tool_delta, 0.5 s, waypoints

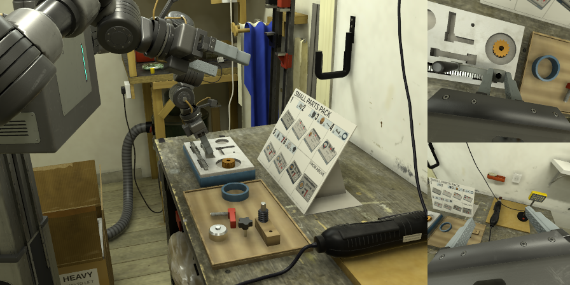R 15 188 842, 84 43 33, 48 -34 -81, 110. L -44 608 1440, 37 93 7, 22 -1 -97, 25. Camera 722, -2 38 93, 100 4 0

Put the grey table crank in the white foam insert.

R500499499500500500500 L514428519501505497475
